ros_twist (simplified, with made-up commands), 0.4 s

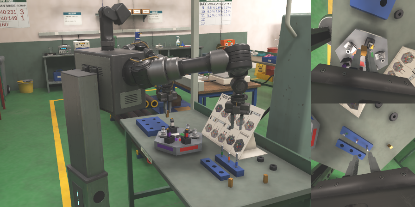R 470 -449 233, 0 0 -100, 42 -91 0, 28. L 481 57 198, 0 0 -100, 96 -27 0, 15. Base. Camera -721 -1260 751, 62 74 -27, 76 -65 -2

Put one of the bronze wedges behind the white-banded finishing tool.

right_twist: {linear: {x: 0.000, y: 0.000, z: 0.000}, angular: {x: 0.00, y: 0.00, z: 0.00}}
right_gripper: {position: 0.028}
left_twist: {linear: {x: 0.037, y: -0.066, z: -0.090}, angular: {x: 0.01, y: 0.01, z: -0.15}}
left_gripper: {position: 0.000}
cmd_vel: {linear: {x: 0.000, y: 0.000}, angular: {z: 0.000}}
